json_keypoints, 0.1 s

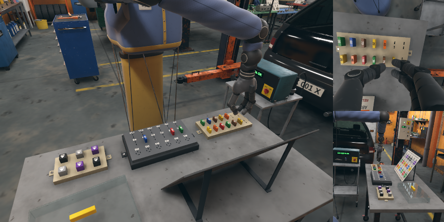R 703 217 103, -1 5 -100, 2 100 5, 13, tips 0 -18 176, 15 17 178, -15 17 178. Base. Camera 1257 -403 620, -75 33 -57, 40 92 0
{"arm": {"points": [703.5, 211.0, 222.6, 702.5, 200.7, 101.9, 703.2, 234.1, 103.6], "thumb": [0.0, -18.5, 176.2], "index": [15.2, 17.4, 178.4], "middle": [-15.2, 17.4, 178.3]}, "base": [0.0, 0.0, 0.000]}

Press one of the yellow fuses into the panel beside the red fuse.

{"arm": {"points": [705.3, 230.2, 208.2, 705.1, 220.6, 87.4, 705.8, 253.8, 89.4], "thumb": [0.0, -18.3, 176.3], "index": [15.2, 16.9, 177.7], "middle": [-15.2, 17.3, 178.4]}}
